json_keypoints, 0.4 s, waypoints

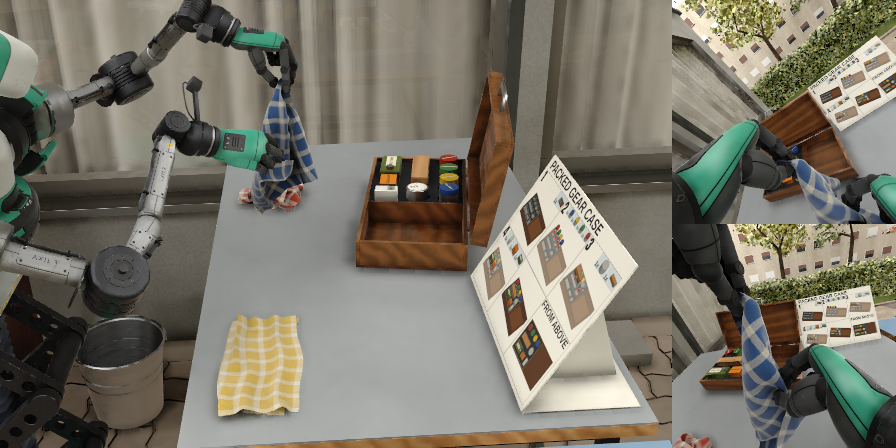R 553 195 1068, 38 67 -64, 91 -38 14, 5, tips 15 35 124, 24 55 125, 6 56 125, -10 40 65, -22 39 58. L 591 229 1200, 33 0 -94, -94 -1 -33, 0, tips 14 -38 125, 25 -49 125, 6 -48 125, -10 -43 56, -22 -42 51. Base. Camera 621 -1340 1702, 4 89 -46, 100 -6 -3
{"right": {"points": [507.8, 115.0, 1144.9, 541.5, 199.9, 1066.0, 564.3, 190.4, 1069.6], "thumb": [15.0, 35.3, 124.1], "index": [23.9, 54.6, 125.3], "middle": [6.1, 55.8, 125.1], "ring": [-9.8, 40.2, 64.5], "little": [-21.5, 39.2, 58.1]}, "left": {"points": [551.8, 229.5, 1313.3, 581.7, 229.4, 1196.6, 600.6, 229.6, 1203.2], "thumb": [14.0, -38.5, 124.7], "index": [25.1, -48.7, 125.2], "middle": [6.3, -48.5, 125.2], "ring": [-10.2, -43.2, 55.8], "little": [-21.8, -41.5, 51.1]}, "base": [0.0, 0.0, 0.000]}

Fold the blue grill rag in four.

{"right": {"points": [506.5, 108.9, 1136.3, 541.2, 193.4, 1057.5, 562.0, 184.8, 1060.7], "thumb": [15.0, 36.4, 124.1], "index": [23.9, 54.4, 125.3], "middle": [6.1, 55.5, 125.1], "ring": [-9.8, 40.2, 64.4], "little": [-21.3, 39.2, 57.7]}, "left": {"points": [551.8, 229.4, 1313.4, 581.5, 229.3, 1196.6, 600.9, 229.5, 1203.4], "thumb": [16.9, -55.5, 118.5], "index": [21.5, -40.4, 121.7], "middle": [5.5, -41.8, 121.8], "ring": [-10.3, -43.5, 55.6], "little": [-21.3, -41.5, 51.1]}, "base": [0.1, 0.0, 0.000]}
